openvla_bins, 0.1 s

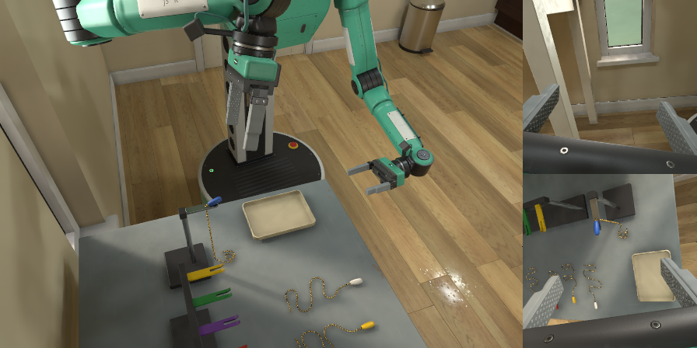R -34 -74 646, -17 90 40, -30 -43 85, 110. L 306 22 1220, -95 28 -16, -28 -48 83, 110. Camera 1539, 0 -70 -72

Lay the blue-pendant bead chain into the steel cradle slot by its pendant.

done
